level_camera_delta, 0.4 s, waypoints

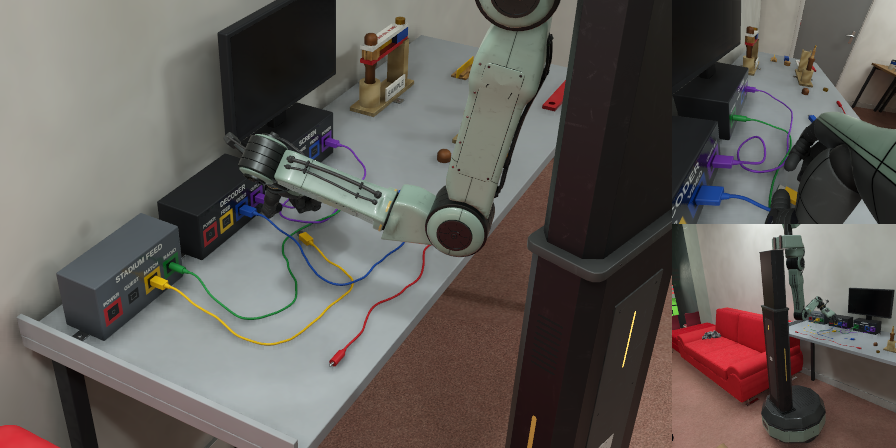R -97 991 1532, -25 92 30, 76 -1 65, 15, tips 22 32 129, 23 80 131, 8 52 89, -14 49 79. Base. Camera 1073, 0 56 83, 100 0 0

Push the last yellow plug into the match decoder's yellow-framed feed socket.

R552539473499521501501t500500500i500501499m500500501r500499501 B500500500
